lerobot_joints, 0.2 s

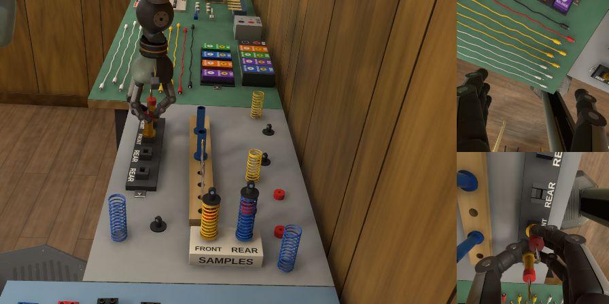R joints 107 27 -120 127 -63 2 12, 380 -114 909, -5 1 -100, -99 11 5, 18, tips 0 -13 143, 23 7 144, 0 22 148, -23 8 144. L joints 140 49 -130 122 -74 26 -114, 445 276 1079, 0 0 -100, 0 -100 0, 126, tips 0 76 145, 23 -74 147, 0 -74 147, -23 -74 147. Torso joints 750. Base. Camera 153 -1054 1451, 35 76 -55, 93 -37 8
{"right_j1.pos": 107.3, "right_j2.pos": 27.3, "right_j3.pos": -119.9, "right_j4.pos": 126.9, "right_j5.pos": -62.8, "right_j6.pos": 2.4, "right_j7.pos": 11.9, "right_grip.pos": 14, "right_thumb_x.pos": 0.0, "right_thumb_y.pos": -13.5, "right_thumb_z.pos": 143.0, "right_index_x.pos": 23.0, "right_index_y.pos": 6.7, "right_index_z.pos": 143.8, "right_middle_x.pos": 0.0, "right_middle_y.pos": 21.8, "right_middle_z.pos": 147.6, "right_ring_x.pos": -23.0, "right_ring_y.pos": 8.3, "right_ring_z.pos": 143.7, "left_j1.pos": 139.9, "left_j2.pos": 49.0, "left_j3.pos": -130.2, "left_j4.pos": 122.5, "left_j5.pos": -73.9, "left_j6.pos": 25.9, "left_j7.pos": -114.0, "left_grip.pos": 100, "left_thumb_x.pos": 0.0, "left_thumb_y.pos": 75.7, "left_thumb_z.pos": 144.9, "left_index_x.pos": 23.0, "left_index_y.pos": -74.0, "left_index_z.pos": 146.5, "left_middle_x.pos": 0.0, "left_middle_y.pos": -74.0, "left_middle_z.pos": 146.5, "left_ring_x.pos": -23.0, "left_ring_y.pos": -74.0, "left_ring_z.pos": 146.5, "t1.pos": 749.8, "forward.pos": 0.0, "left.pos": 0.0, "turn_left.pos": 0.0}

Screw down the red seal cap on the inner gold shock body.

{"right_j1.pos": 106.1, "right_j2.pos": 29.3, "right_j3.pos": -118.4, "right_j4.pos": 127.8, "right_j5.pos": -63.5, "right_j6.pos": 1.0, "right_j7.pos": 39.7, "right_grip.pos": 2, "right_thumb_x.pos": 0.0, "right_thumb_y.pos": -3.4, "right_thumb_z.pos": 138.9, "right_index_x.pos": 23.0, "right_index_y.pos": 7.2, "right_index_z.pos": 143.8, "right_middle_x.pos": 0.0, "right_middle_y.pos": 3.3, "right_middle_z.pos": 141.7, "right_ring_x.pos": -23.0, "right_ring_y.pos": 8.3, "right_ring_z.pos": 143.7, "left_j1.pos": 139.9, "left_j2.pos": 49.0, "left_j3.pos": -130.2, "left_j4.pos": 122.4, "left_j5.pos": -74.0, "left_j6.pos": 26.0, "left_j7.pos": -114.0, "left_grip.pos": 100, "left_thumb_x.pos": 0.0, "left_thumb_y.pos": 75.7, "left_thumb_z.pos": 144.9, "left_index_x.pos": 23.0, "left_index_y.pos": -74.0, "left_index_z.pos": 146.5, "left_middle_x.pos": 0.0, "left_middle_y.pos": -74.0, "left_middle_z.pos": 146.5, "left_ring_x.pos": -23.0, "left_ring_y.pos": -74.0, "left_ring_z.pos": 146.5, "t1.pos": 749.1, "forward.pos": 0.0, "left.pos": 0.1, "turn_left.pos": 0.0}
